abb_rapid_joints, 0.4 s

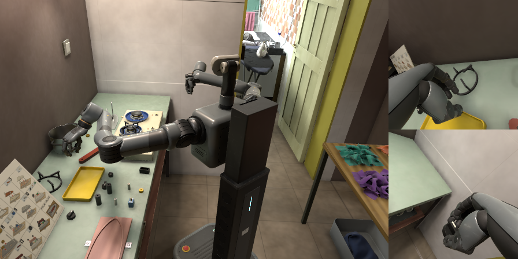R joints 57 66 -46 101 52 -78 59, 678 -286 1013, 3 0 -100, 97 -26 3, 25, tips 16 25 124, 25 66 125, 6 67 124, -14 43 56. L joints 24 87 -29 105 51 -106 118, 493 566 951, -2 9 -100, 15 -99 -9, 22, tips 17 -28 123, 25 -66 125, 6 -66 124, -13 -40 66. Torso joints 597. Base. Camera -755 842 1762, 67 -55 -50, -62 -79 4
T_ROB_R: MoveAbsJ [57.1,66.5,-45.9,101.0,52.3,-78.4,59.2], vmax, fine, tool0;
T_ROB_R: g_MoveTo 24.7;
T_ROB_R: Set_thumb [15.8,25.0,123.8];
T_ROB_R: Set_index [25.2,65.6,124.6];
T_ROB_R: Set_middle [5.6,66.8,124.5];
T_ROB_R: Set_ring [-13.6,43.0,56.0];
T_ROB_L: MoveAbsJ [24.4,86.9,-29.2,104.5,50.7,-106.5,117.6], vmax, fine, tool0;
T_ROB_L: g_MoveTo 21.8;
T_ROB_L: Set_thumb [16.5,-27.8,123.4];
T_ROB_L: Set_index [25.3,-66.1,124.6];
T_ROB_L: Set_middle [5.6,-66.2,124.4];
T_ROB_L: Set_ring [-13.1,-40.3,66.4];
Set_torso [597.3];
Set_base [0.0,0.0,0.0];

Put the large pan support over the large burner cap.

T_ROB_R: MoveAbsJ [56.5,66.4,-46.1,101.1,51.7,-77.8,59.5], vmax, fine, tool0;
T_ROB_R: g_MoveTo 9.7;
T_ROB_R: Set_thumb [18.7,53.0,114.8];
T_ROB_R: Set_index [24.2,52.7,120.6];
T_ROB_R: Set_middle [5.6,53.6,119.4];
T_ROB_R: Set_ring [-13.4,43.1,56.0];
T_ROB_L: MoveAbsJ [16.0,91.3,-27.3,93.5,51.5,-94.4,112.7], vmax, fine, tool0;
T_ROB_L: g_MoveTo 22.0;
T_ROB_L: Set_thumb [16.8,-27.3,124.3];
T_ROB_L: Set_index [25.1,-65.8,124.7];
T_ROB_L: Set_middle [5.6,-65.8,124.6];
T_ROB_L: Set_ring [-13.1,-40.3,66.5];
Set_torso [603.8];
